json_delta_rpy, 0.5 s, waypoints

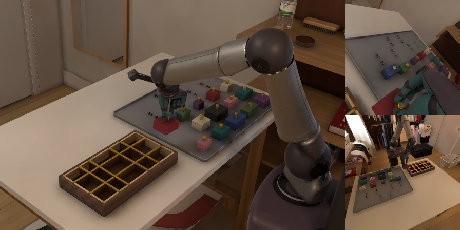R 517 -65 128, 1 0 -100, 24 -97 0, 7, tips 15 35 125, 24 56 126, 6 56 126, -10 41 60, -21 40 54. Base. Camera -55 990 880, 39 -75 -53, -87 -50 6

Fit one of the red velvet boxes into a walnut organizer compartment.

{"arm": {"position": {"x": 28.6, "y": 78.5, "z": -27.1}, "rotation": {"roll": 0.1, "pitch": 0.1, "yaw": 0.0}, "grip": 0.00, "thumb": {"thumb_x": 0.1, "thumb_y": 6.8, "thumb_z": -1.8}, "index": {"index_x": -0.7, "index_y": -3.4, "index_z": -1.1}, "middle": {"middle_x": -0.4, "middle_y": -3.5, "middle_z": -1.2}, "ring": {"ring_x": 0.0, "ring_y": 1.1, "ring_z": -0.7}, "little": {"little_x": 0.0, "little_y": 1.0, "little_z": -1.0}}, "base": {"forward": 0.1, "left": 0.0, "turn_left": 0.0}}
